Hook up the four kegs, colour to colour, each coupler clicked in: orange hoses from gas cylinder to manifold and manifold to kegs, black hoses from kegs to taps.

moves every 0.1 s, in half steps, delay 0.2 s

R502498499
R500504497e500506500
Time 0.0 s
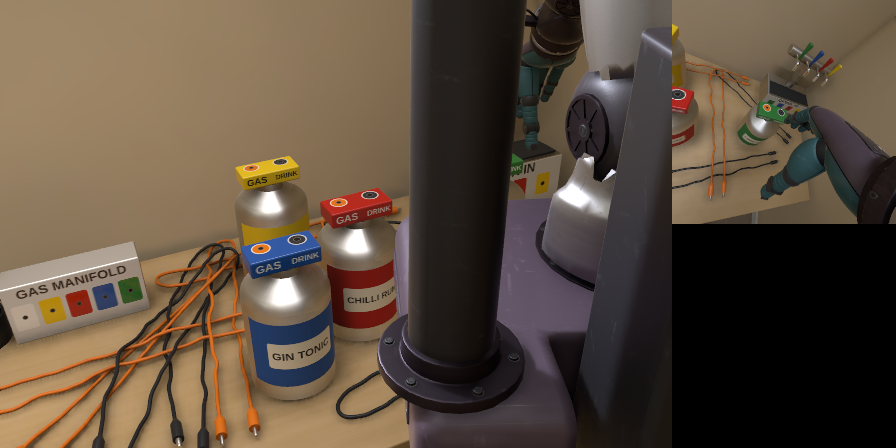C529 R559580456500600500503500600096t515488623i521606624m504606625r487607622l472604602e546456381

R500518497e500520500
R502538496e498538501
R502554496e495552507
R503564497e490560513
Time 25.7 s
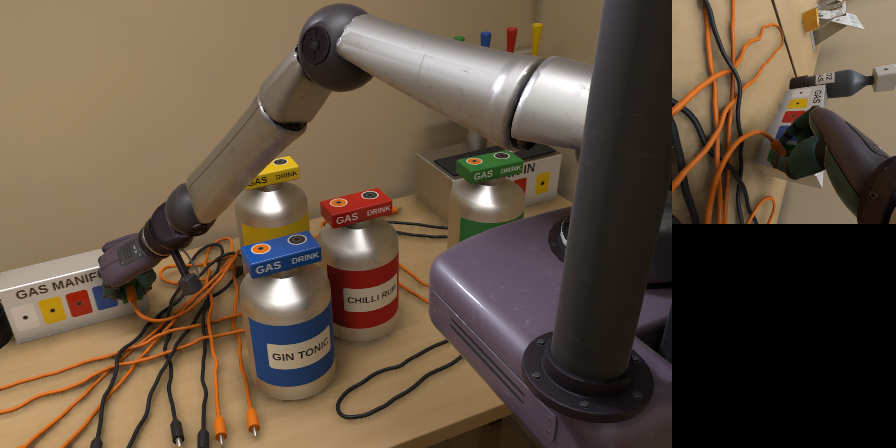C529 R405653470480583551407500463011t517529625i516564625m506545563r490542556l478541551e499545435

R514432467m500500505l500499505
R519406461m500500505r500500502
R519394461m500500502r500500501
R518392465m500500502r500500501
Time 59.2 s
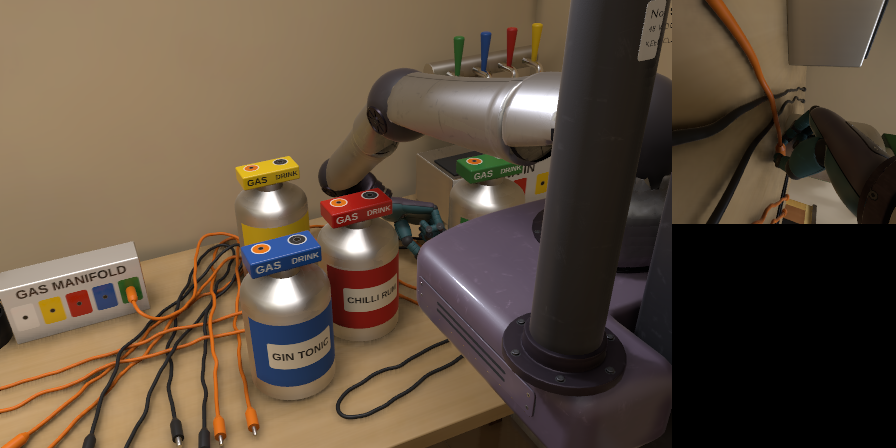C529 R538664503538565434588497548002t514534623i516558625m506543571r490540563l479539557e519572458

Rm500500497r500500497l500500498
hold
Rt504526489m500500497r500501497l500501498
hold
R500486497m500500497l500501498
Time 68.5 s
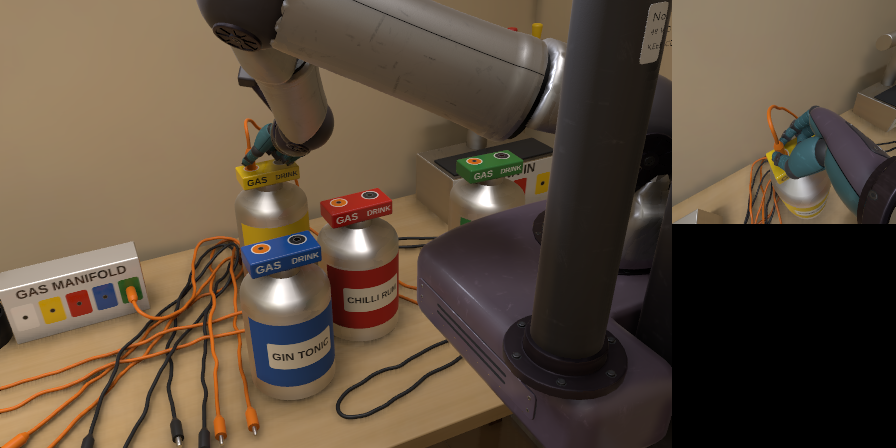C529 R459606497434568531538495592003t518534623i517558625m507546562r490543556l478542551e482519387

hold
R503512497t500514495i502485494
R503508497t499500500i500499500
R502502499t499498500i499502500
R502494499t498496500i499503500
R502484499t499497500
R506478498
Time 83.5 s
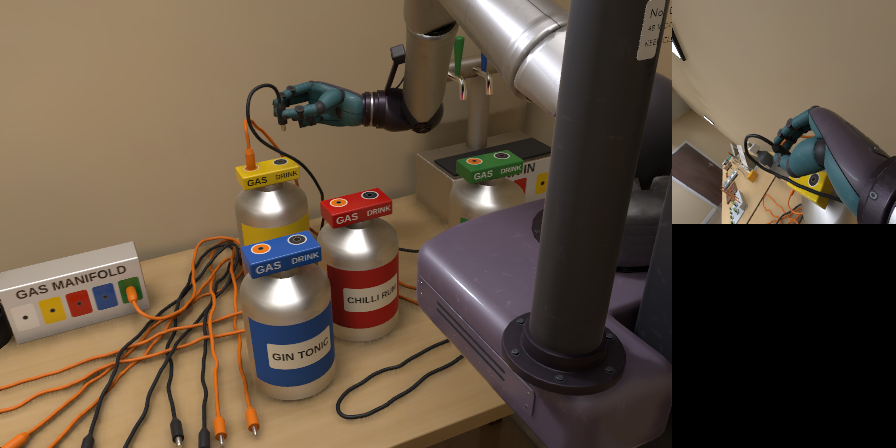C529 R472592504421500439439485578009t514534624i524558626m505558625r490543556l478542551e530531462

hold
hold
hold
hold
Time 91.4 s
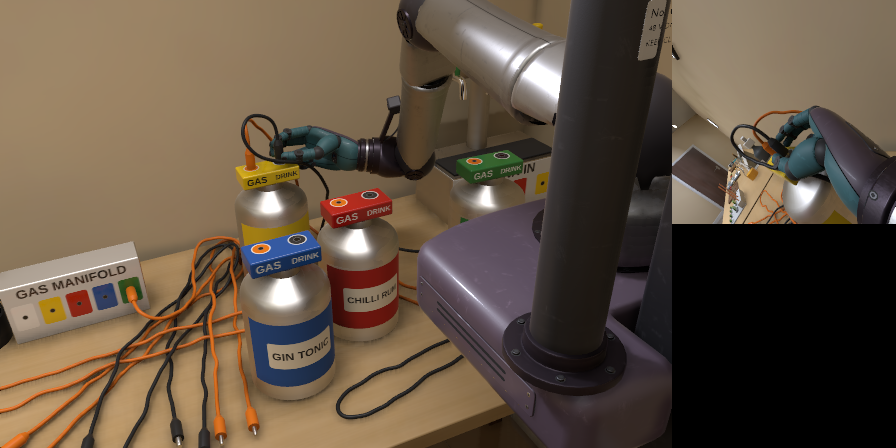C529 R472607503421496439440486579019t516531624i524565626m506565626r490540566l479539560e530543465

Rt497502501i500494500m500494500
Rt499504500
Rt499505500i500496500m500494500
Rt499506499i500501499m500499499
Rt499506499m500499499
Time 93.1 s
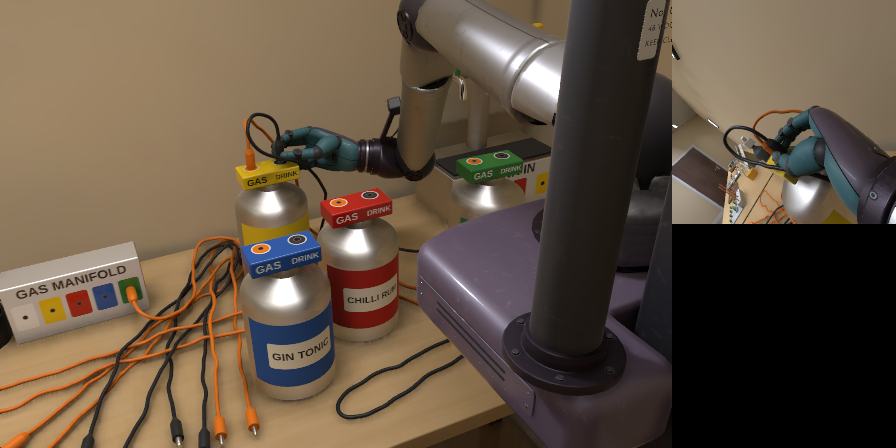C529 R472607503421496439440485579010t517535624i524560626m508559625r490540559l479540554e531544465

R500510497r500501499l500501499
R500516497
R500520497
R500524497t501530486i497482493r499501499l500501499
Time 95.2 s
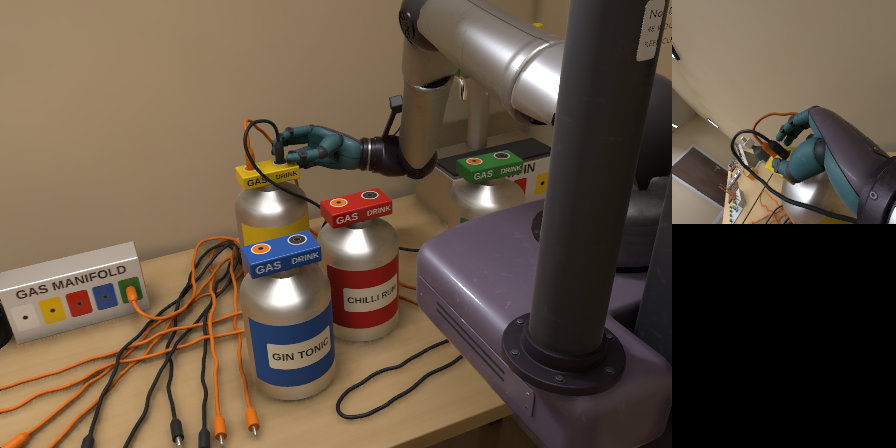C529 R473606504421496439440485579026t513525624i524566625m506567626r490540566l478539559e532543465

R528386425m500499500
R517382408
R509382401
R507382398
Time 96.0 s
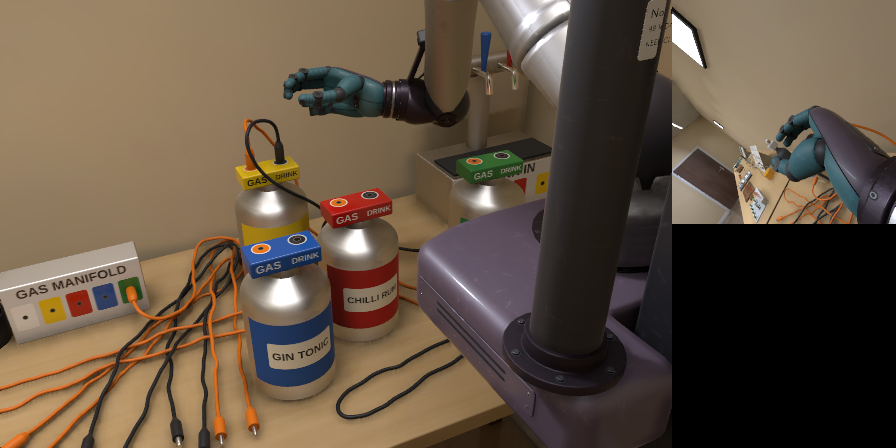C529 R482573483421496439440486579022t515528624i524565625m506565625r490540566l478539560e533506451

R514440457
R510464474
hold
hold
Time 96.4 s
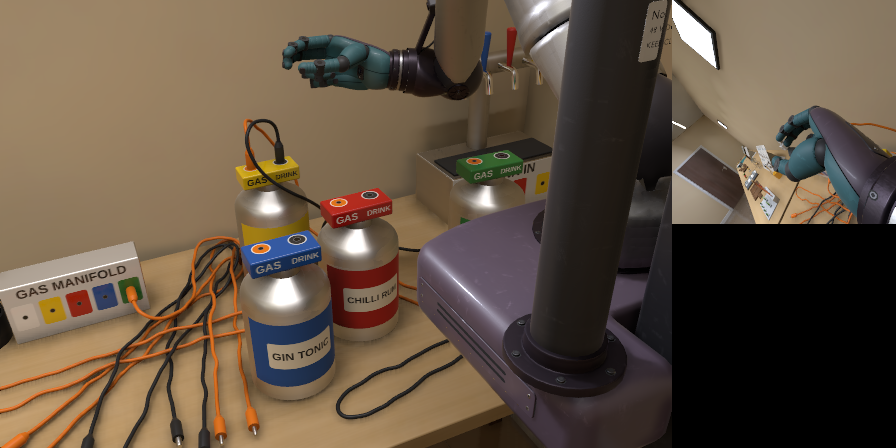C529 R484559473421496439440485579022t515528624i524565625m506565625r490540566l478539560e535492439

hold
hold
B498497500
B492489500
B483477500
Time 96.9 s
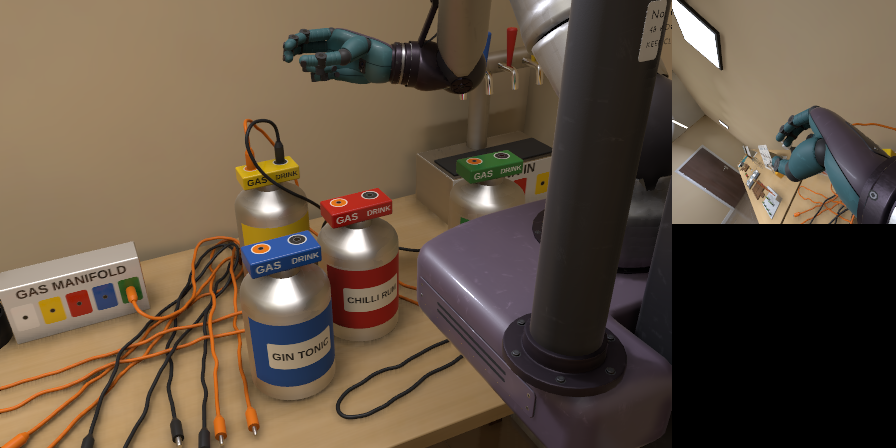C529 R484557471421496439440485579022t515528624i524565625m506565625r490540566l478539560e536491438

B475465501
B469456501
B466451501
B465450501
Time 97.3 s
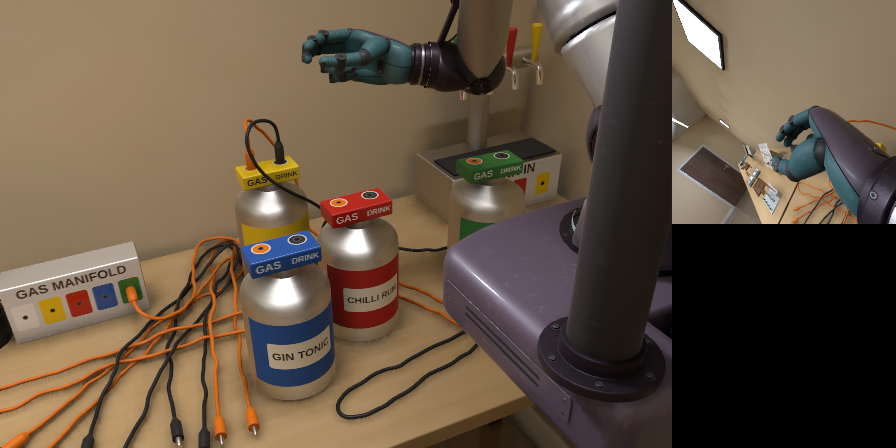C529 R494557469421496439440485578022t515528624i524565625m506565625r490540566l478539560e546491435

B467453501
B471459501
B478468500
B486480500
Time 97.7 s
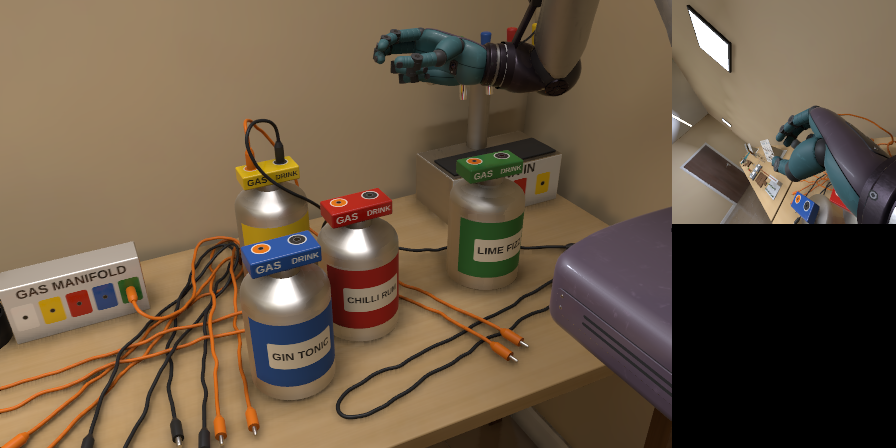C529 R519557463421496438440485578022t515528624i524565625m506565625r490540566l478539560e570491430

hold
hold
hold
hold
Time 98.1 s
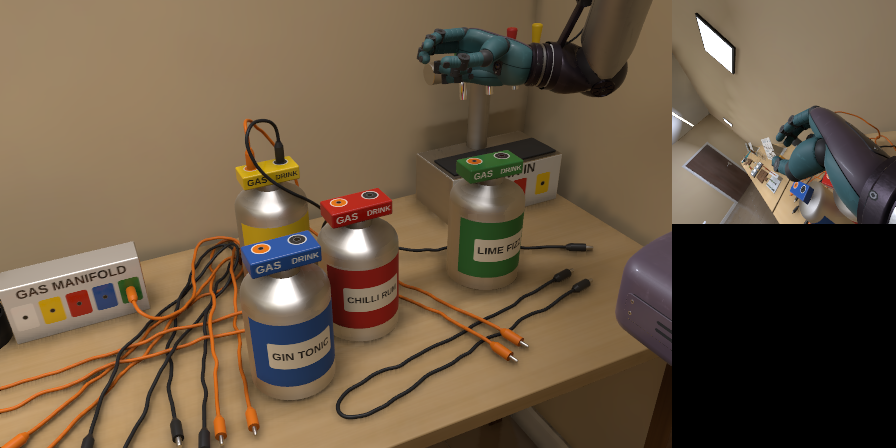C529 R530557461421496439440485578022t515528624i524565625m506565625r490540566l478539560e581491427

hold
hold
hold
hold
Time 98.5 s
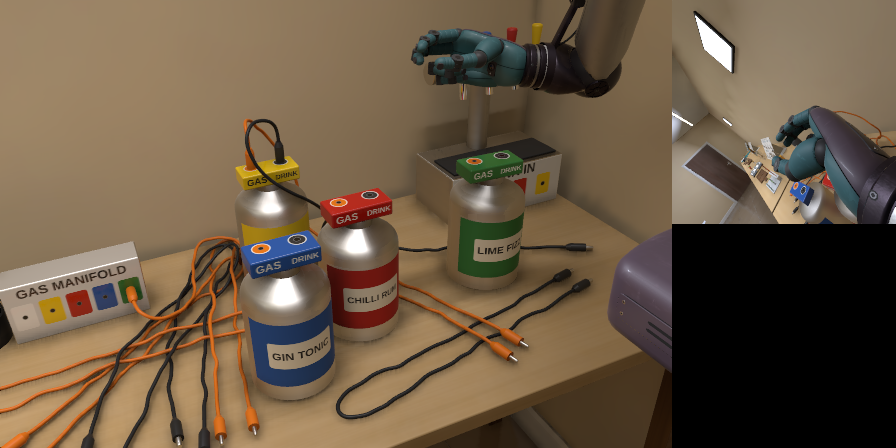C529 R529557461421496438440485578022t515528624i524565625m506565625r490540566l478539560e581491427

R508502491505508493500
R516506484510518487500
R522510477516532476500
R524514470522542467500
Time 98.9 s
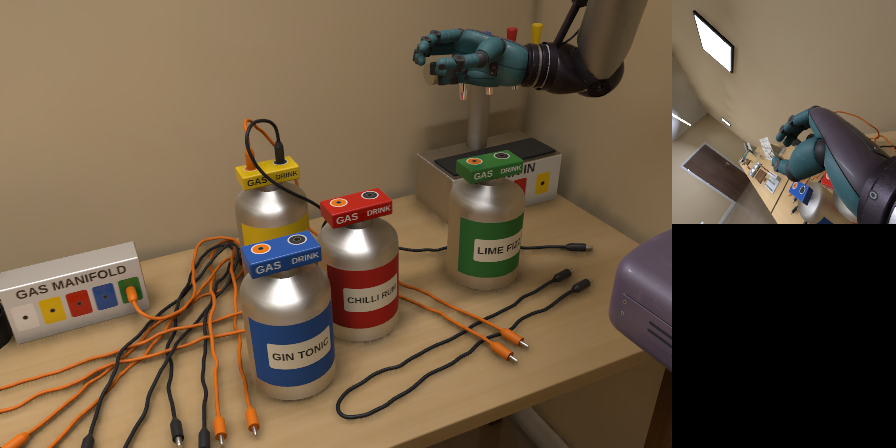C529 R530557460419499441442485580022t515528624i524565625m506565625r490540566l478539560e582489426

R527520467522552458500
R528524464522556451500
R529530463518558446500
R528536461514560444500
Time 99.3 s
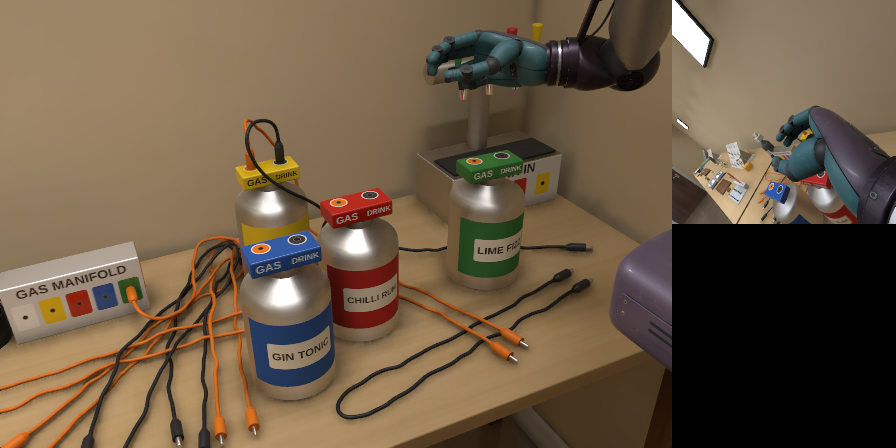C529 R532561457410519461459485590022t515528624i524565625m506565625r490540566l478539560e583482416

R528542461509558445500
R526548463505558447500
R523550465499552452500
R520548468496546457500
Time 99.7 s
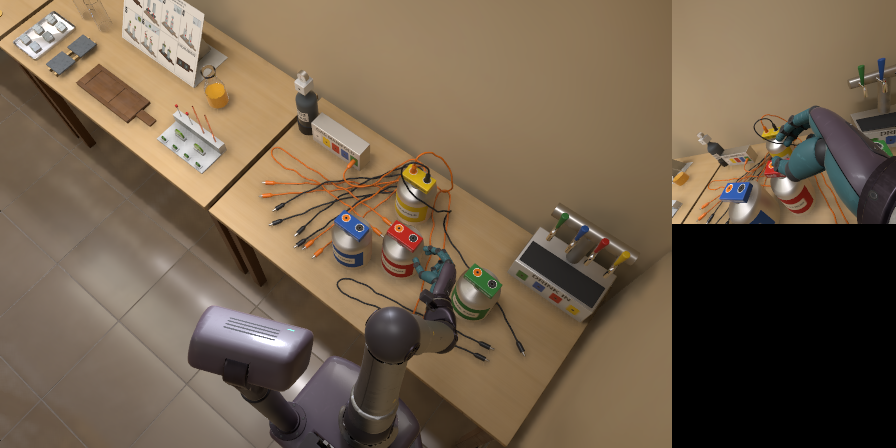C565 R544854388454548575580486558022t515528624i524565625m506565625r490540566l478539560e517757313

R482548473463540487500
R485550477463538489500
R485554479463538491500e464502512
R487558478464538493500e457506531
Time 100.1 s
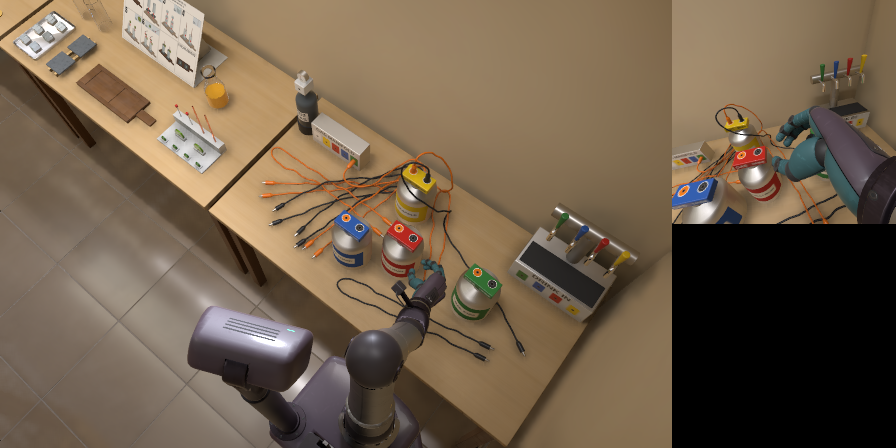C565 R542862383479568571592488538022t515528624i524565625m506565625r490540566l478539560e509754302

R487564478462540495500e448512554
R489572476459544498500e441520571
R489584478457546499500e431532590
R487600476453548501500e428546609
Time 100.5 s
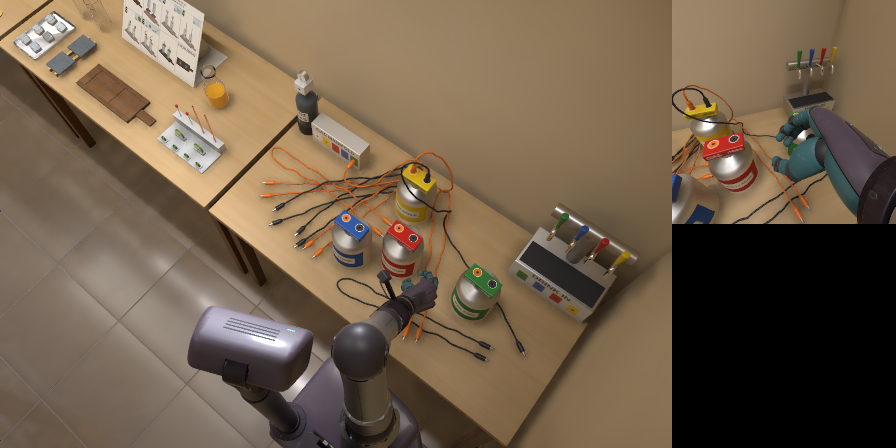C565 R541872379496581558597491520022t515528624i524565625m506565625r490540566l478539560e503755306

R489614476454550505500e438562625
R489624476453552510500e461574637
R493634475456550513500
R493642475458548515500
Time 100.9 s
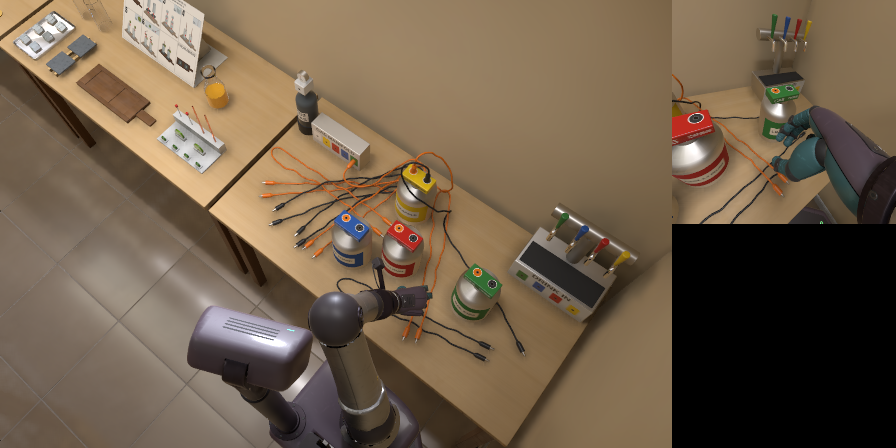C565 R539889376508593536600494496022t515528624i524565625m506565625r490540566l478539560e492762322

R495648476460544516500
R496654478465540517500
R498650480471534516500e551622618
R500640482480526512500e539620598
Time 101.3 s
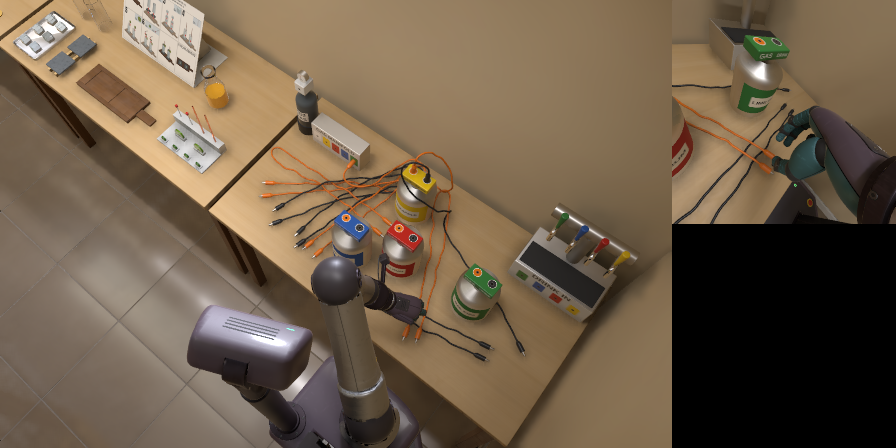C565 R538912371507599511596497471022t515528624i524565625m506565625r490540566l478539560e492776345

R501618485487518509500e521606573
R502592487
R500566492
R501536494
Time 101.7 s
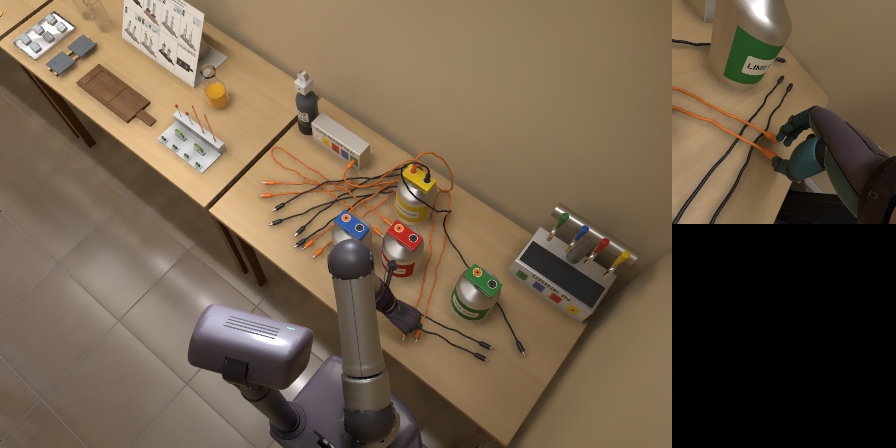C565 R538934369501600499590499457022t515528624i524565625m506565625r490540566l478539560e499795362

R501516496
hold
hold
hold
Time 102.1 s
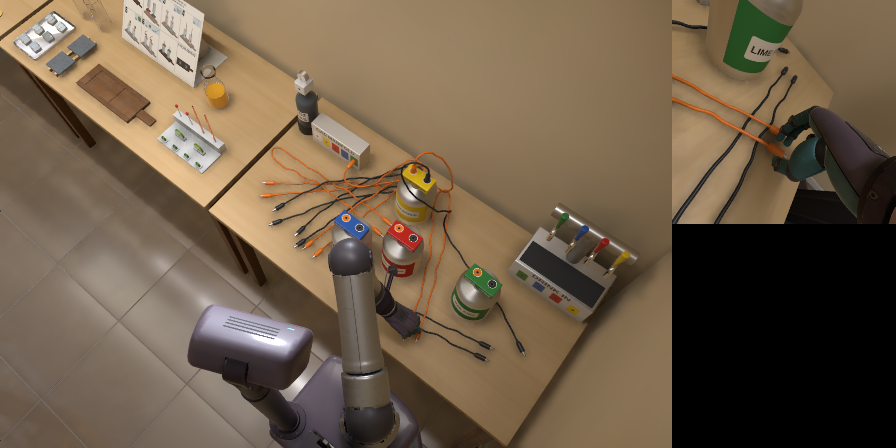C565 R538941368500600498590499456022t515528624i524565625m506565625r490540566l478539560e499803367

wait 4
R505506493500498500500
R510512488
R511520485
R511522485500498502500
R508524488
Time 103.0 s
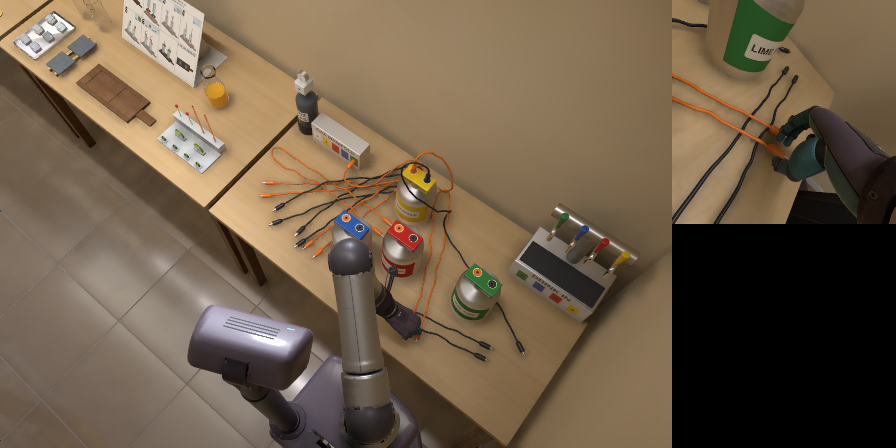C565 R539942367500600498590499457022t515528624i524565625m506565625r490540566l478539560e499804367

R505522493
R501518496
R500514498
R496508499
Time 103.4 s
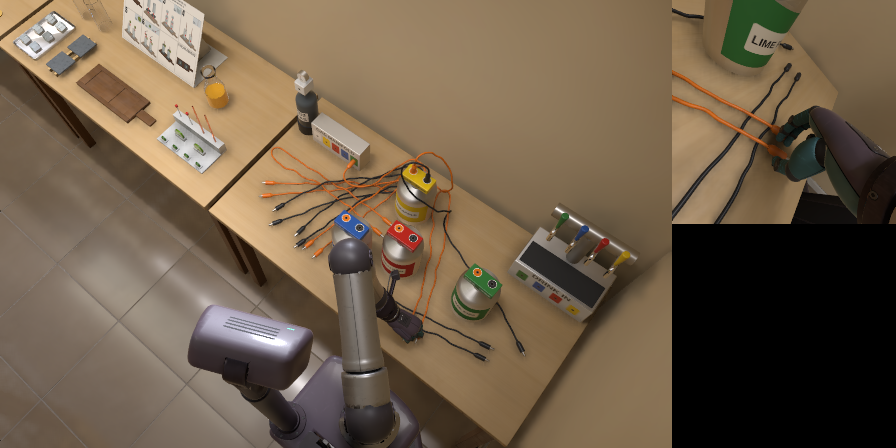C565 R540946366499600498591500458022t515528624i524565625m506565625r490540566l478539560e499808369

R494506501
R492506502
R490510502
R492512500
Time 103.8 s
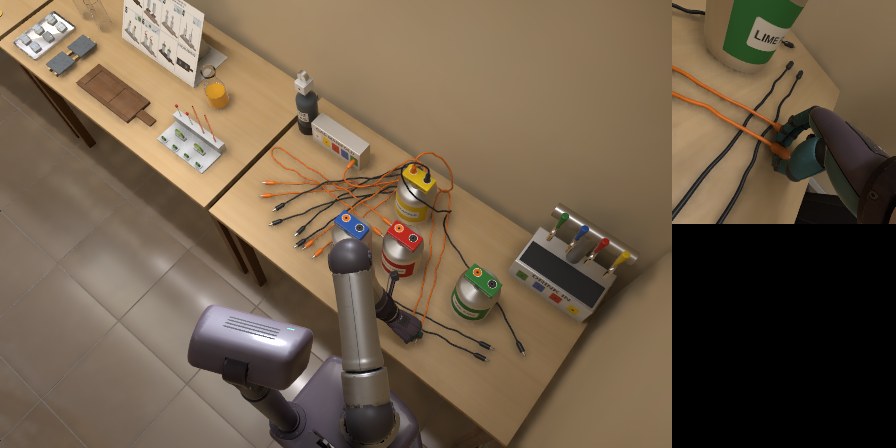C565 R540948366499600498591500458022t515528624i524565625m506565625r490540566l478539560e498809369

R496512499
R498508498
hold
R500504498
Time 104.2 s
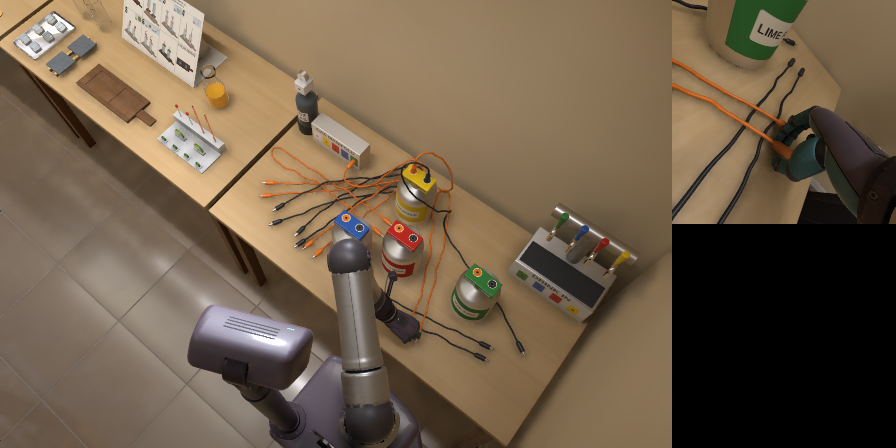C565 R538950366499600498591500458022t515528624i524565625m506565625r490540566l478539560e498811370

hold
Rt501501500
hold
R500502498t501504500i500495500m500495500
R500500498
Rt500505500m500495500
Rt500504500i500494500m500495500
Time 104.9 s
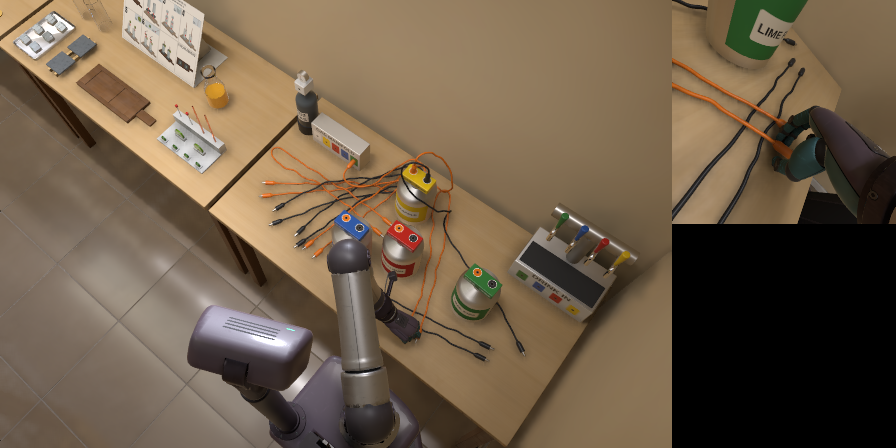C565 R538950366499600498591500458022t515528624i524565625m506565625r490540566l478539560e498812370

Rt500504500i500494500m500495500
Rt500500499i500498500m500499500
Rt501511496i499495497m500495497r500500499l501500499
Rt502523491i498490495m499491494r500500497l501500497
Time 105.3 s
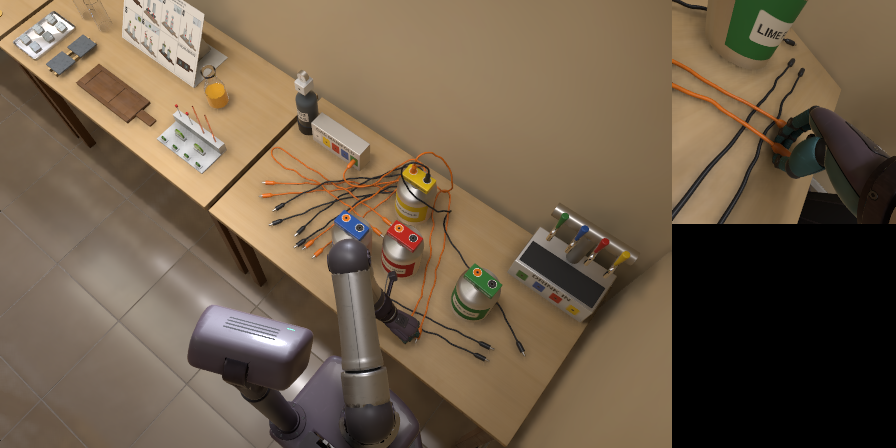C565 R539949366500600498591500458013t515532625i524560626m506559626r490540566l478539560e498811370

Rt503530488i497486494m499487493
Rr500500497
Rt503527489r500500497l501500497
hold
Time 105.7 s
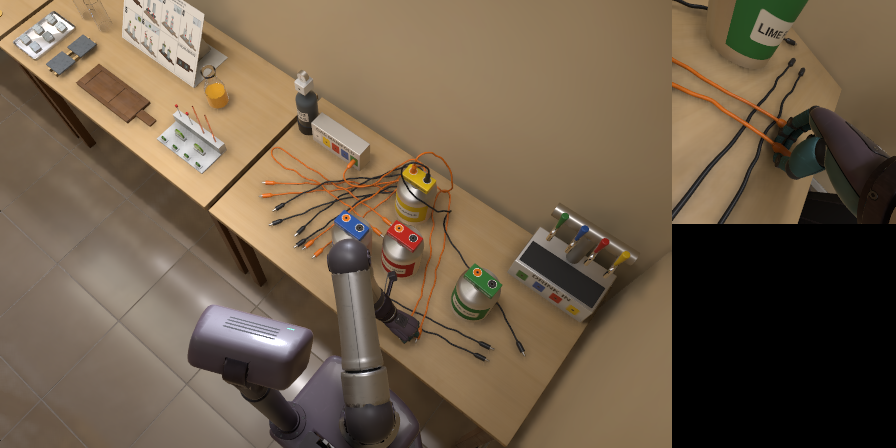C565 R538950367499600498591500458010t515534624i524559625m506558625r490540564l479539557e498812370

Rr500500497
Rr500501497l500500498
Rt502524491i498488496m500489495l500500498
Rt502518493i499490497m500491496r500501497l500501498
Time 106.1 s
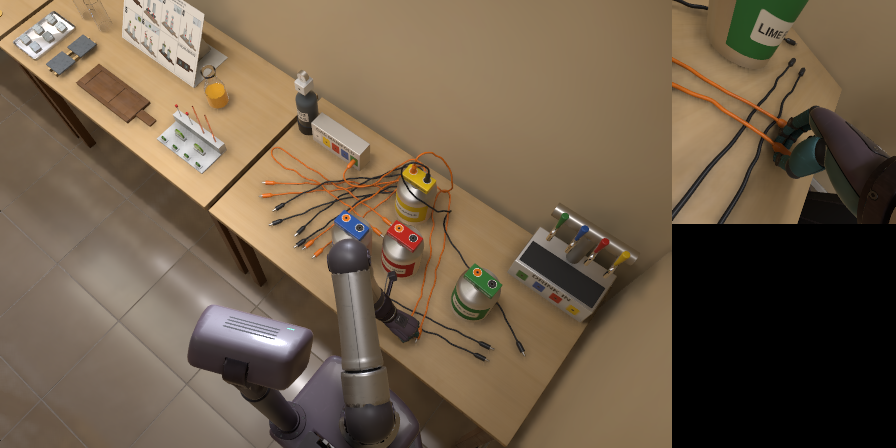C565 R538950367499600498591500458010t515534624i523560625m506558625r490540560l479539554e498811370

hold
Rt502522492i499489496m499490495r500501498l500501499
Rl500501499
Rr500501499
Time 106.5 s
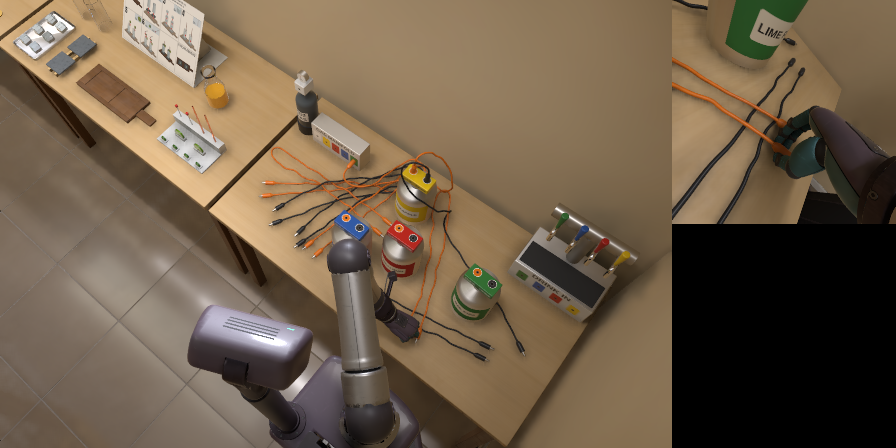C565 R538950366499600498591500458010t515534624i524559625m506559625r490541557l479540552e498811370

Rr499501499l500501499
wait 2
R502474498e494476491
R502444500e502448479
R506402501e512408461
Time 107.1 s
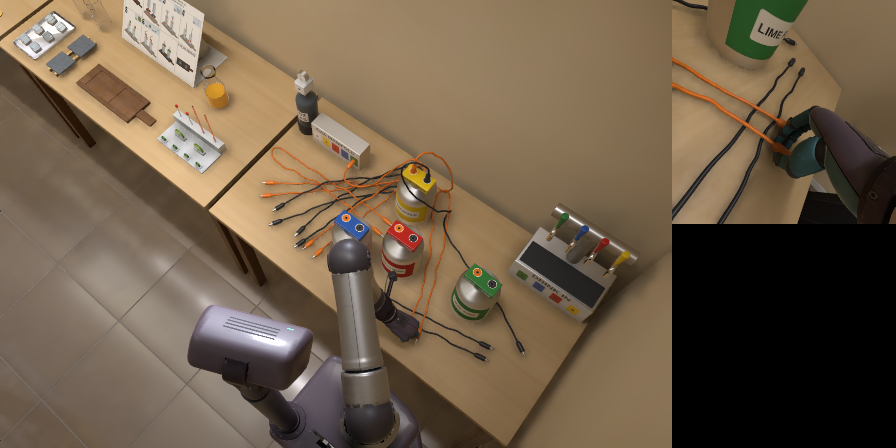C565 R538950366499600498591500458010t515534624i524559625m506559625r489542556l478541551e498811370

R508372500502500498500t502519493i498491497m500491496r500501500
R513348503505502497500
R515338505509502494500t502520492i498490496
R520332506514504491500t502523491i498488496m500489495e512364387
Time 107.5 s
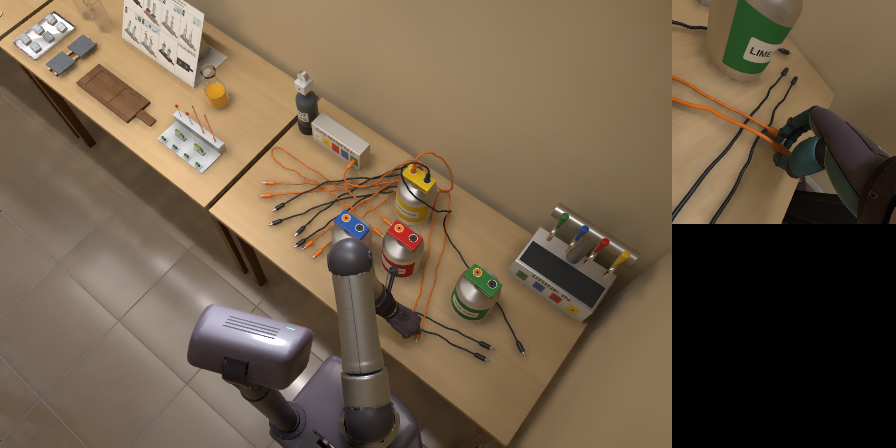C565 R539934367500600499591500458010t515534624i524559625m506559625r490543556l478541551e500794362

R524332505518506488500t503526489i497487495m500488494e503374375
R528332507521508485500t503527488i497486494m499487493e499388367
R531332510525510485500e502400363
R535334513529510482500m499487494
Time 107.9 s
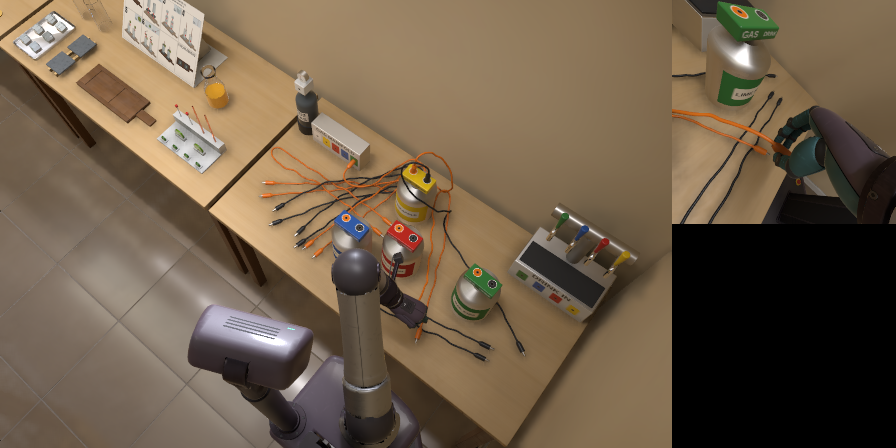C565 R542911369504600505590499456010t515534624i524559625m507559625r490543556l478541551e502777348

R538338517532510479500
R545342519536512474500
R550348523539514472500
R556358525544516466500
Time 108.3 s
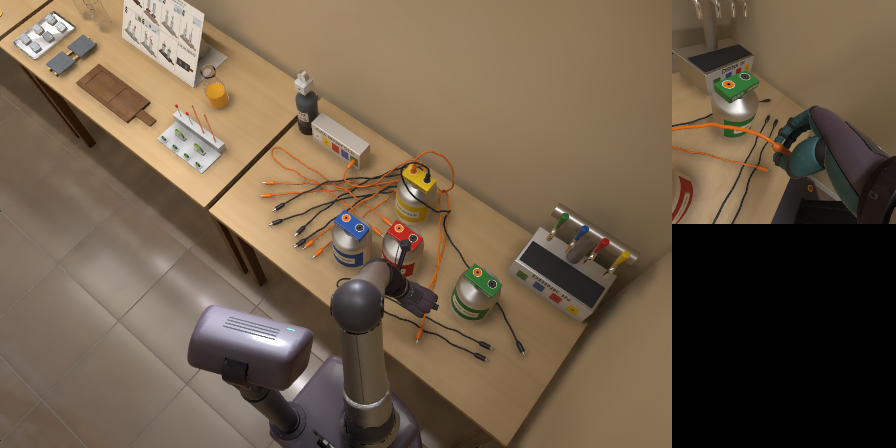C565 R548884372513597520588498452010t515534624i524559625m507559625r490543556l478541551e502762325

R563370530547518462500
R570394535552520457500
R576418540555522452500
R580458543559522447500
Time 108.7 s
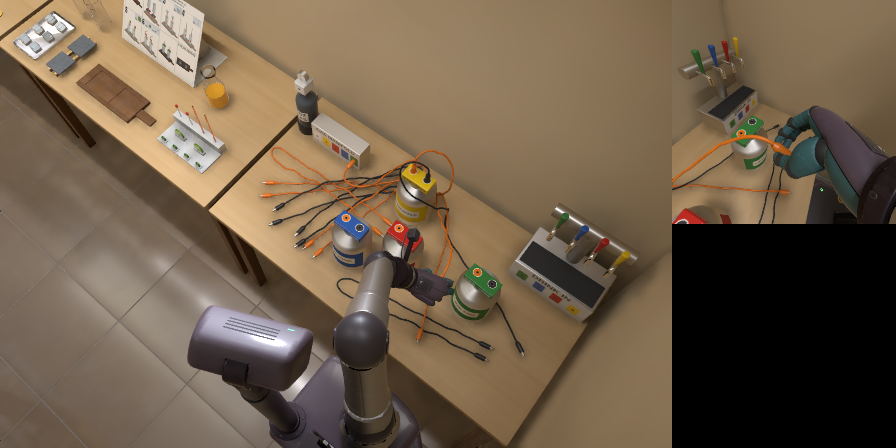C565 R557860376531587539583495444010t515534624i524559625m508559625r490543556l478541551e504756309

R581494545558522443500e459548627
R576538544555520442500
R572572540551518442500
R563604536546518448500e478652709
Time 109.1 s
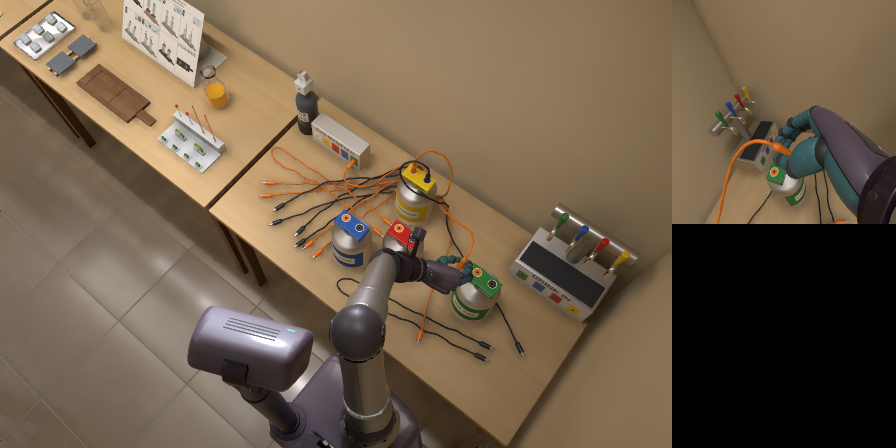C565 R571850384558559556573492432010t515534624i524559625m508559625r490543556l478541551e501758317

R557628529539516453500e497680697
R545638521531512463500
R533634514523508473500
R520612506
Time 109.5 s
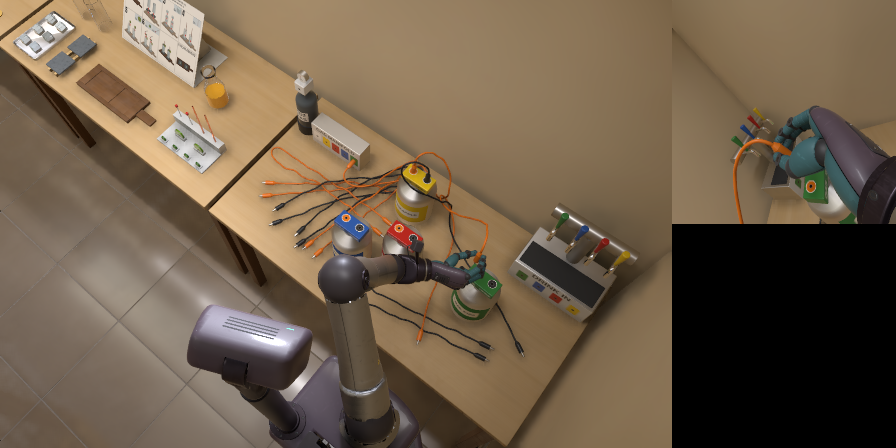C565 R583865391578519559561490422010t515534624i524559625m508559625r490543556l478541551e496787356

R510588500507502493500
R505556497
hold
hold
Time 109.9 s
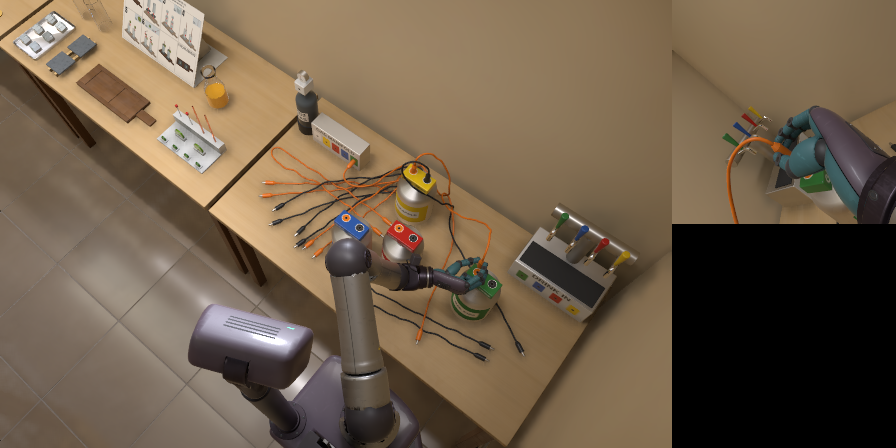C565 R587881393581508558559491419010t515534624i524559625m508559625r490543556l478541551e498803367

hold
hold
hold
Rt504527488i497487495
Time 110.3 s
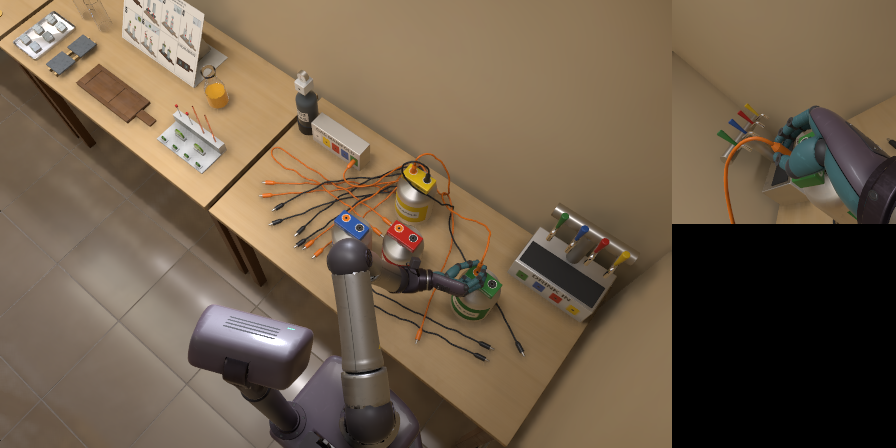C565 R587885393581507558558491419010t515534624i524559625m508559625r490543556l478541551e498807368

hold
hold
hold
hold
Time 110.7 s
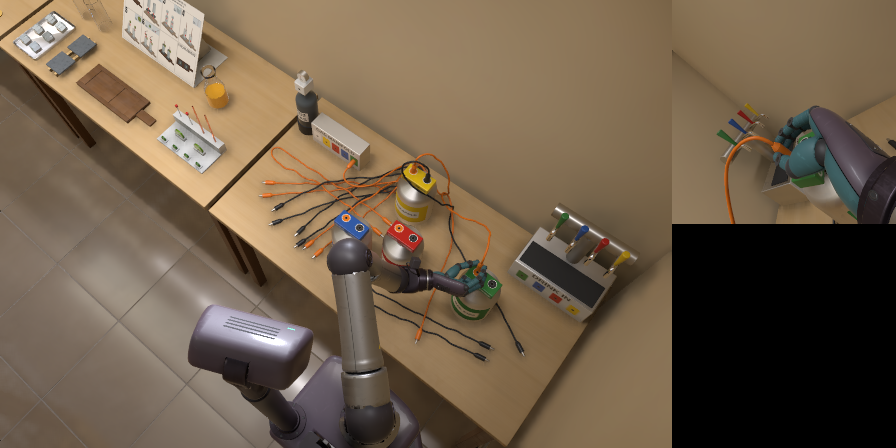C565 R587885393581507558558491419010t515534624i523559625m508559625r490543556l478541551e498807368

R502504498502500500500
R502510498
R502516498504500499500
R502516498
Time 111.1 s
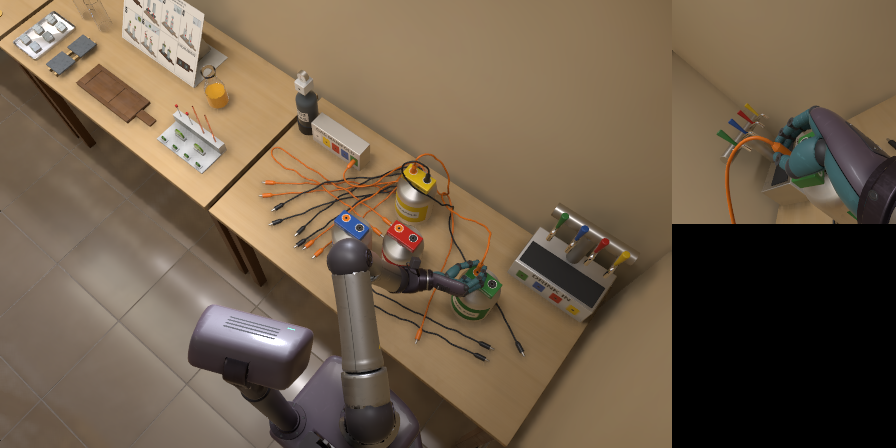C565 R587885393581507558558491419010t515534624i523560625m508559625r490543556l478541551e498807368

R502516498
R502516498
R501516496
R499514496
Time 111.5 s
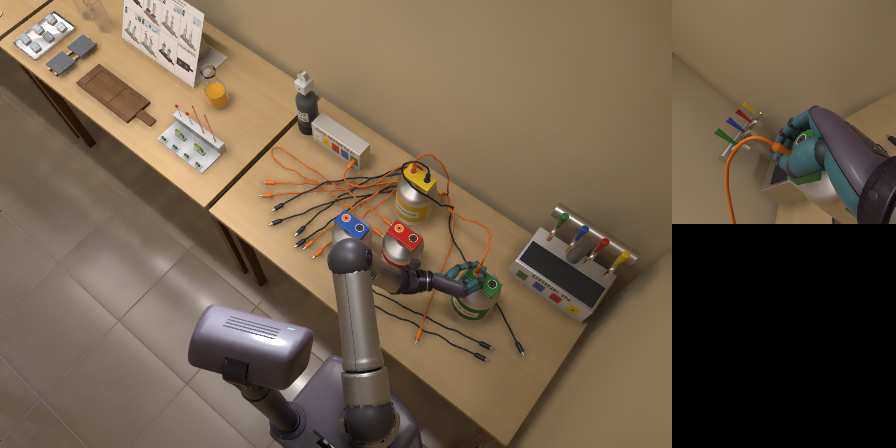C565 R587887393581506558558492419010t515534624i523560625m508559625r490543556l478541551e498809369

R499510496m498486493
hold
hold
hold
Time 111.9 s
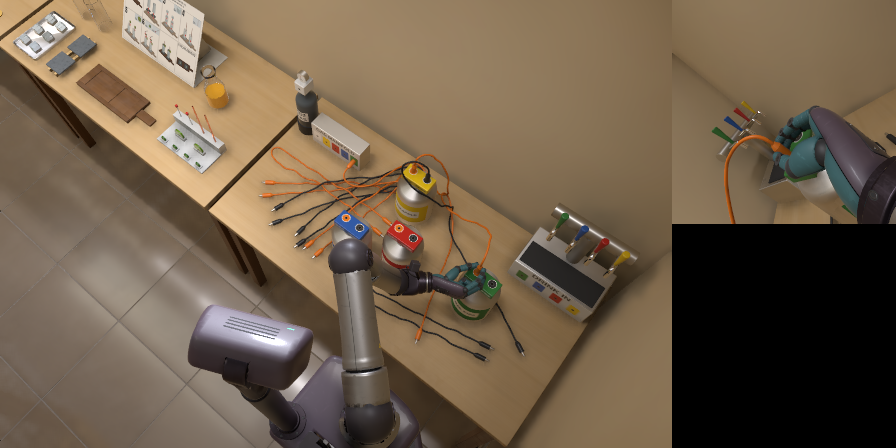C565 R587890393581506558558492419010t516534624i523560625m507559625r490543556l478541551e499812370

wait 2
R500502498
R499508496
R499512496t503528487i498485494
R499516496
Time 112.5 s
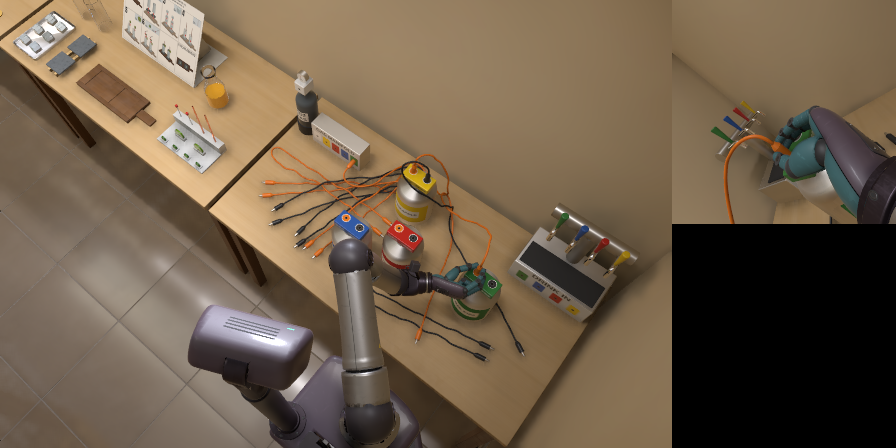C565 R587890393581506558558492419010t516534624i523560625m507559625r490543556l478541551e499812370

R500518498
R500520498
R500522498
R500524498
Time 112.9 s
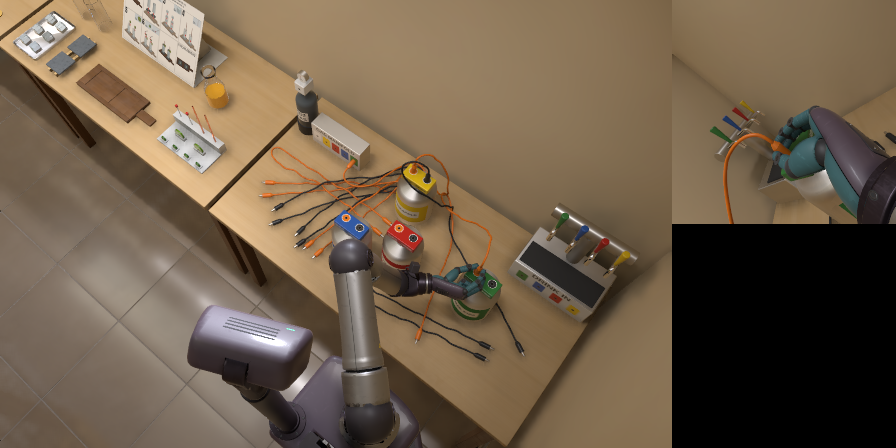C565 R587891393581505558558492419010t517535623i524560625m507559625r490543556l478541551e499814371

R500522498
hold
R500518498
hold
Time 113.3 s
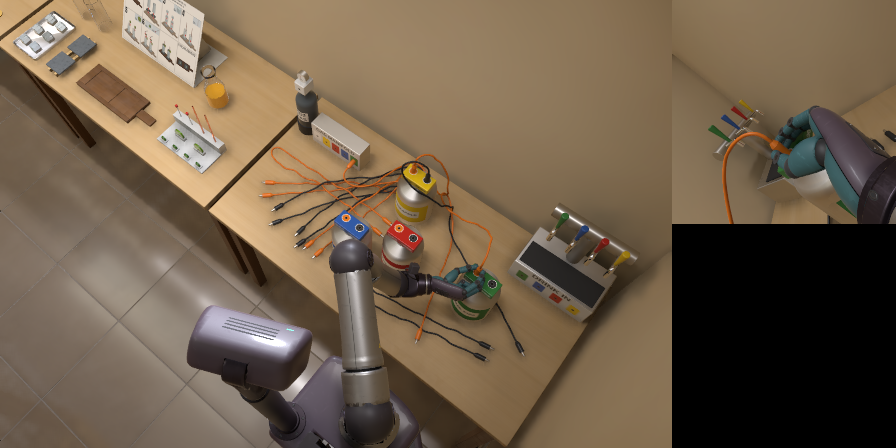C565 R587893393581505558558492419009t520535623i523560625m507559625r490543556l478541551e499816372

hold
R500510498t497524490i498486495m498487494
R500506498t498511496i499494498m499494497
R500500498t500499500i500501500m500501500
R500496498t500497500i500503500m500503500
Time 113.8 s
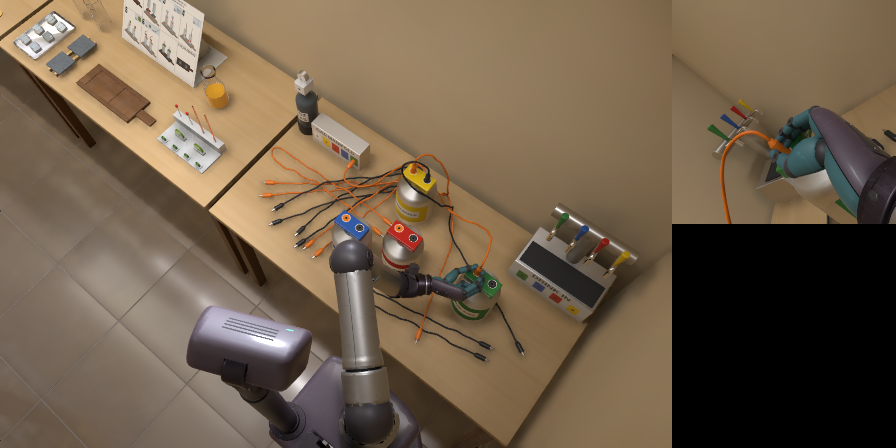C565 R587894393581505558558491419010t523535623i524561625m507559625r490543556l478541551e499816372

R502490498t499496500i500504500m500504500
R497484495
R482476483
R465466466t497498501m500502500r500500503l501498502
